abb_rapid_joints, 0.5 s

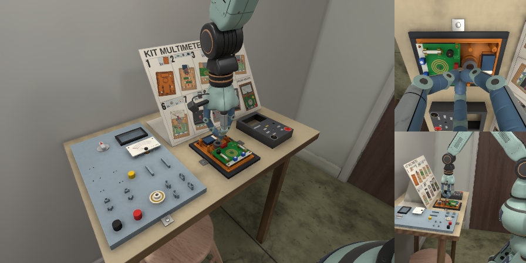R joints 4 31 112 -4 31 22, 441 -46 62, -1 -4 -100, 92 -39 1, 0, tips 0 -9 146, 7 4 146, -6 4 146. Torso joints 290. Camera 33 255 399, 73 -40 -55, -49 -87 -1
MoveAbsJ [4.4,31.1,112.0,-4.0,30.5,21.9], vmax, fine, tool0;
g_MoveTo 0.3;
Set_thumb [0.0,-8.5,146.0];
Set_index [7.4,4.1,146.0];
Set_middle [-6.4,4.0,146.2];
Set_torso [290.0];

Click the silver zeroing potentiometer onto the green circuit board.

MoveAbsJ [9.6,32.8,113.6,-4.7,27.2,17.3], vmax, fine, tool0;
g_MoveTo 0.0;
Set_thumb [0.0,0.9,141.3];
Set_index [-5.3,-2.8,138.2];
Set_middle [7.4,-3.6,137.2];
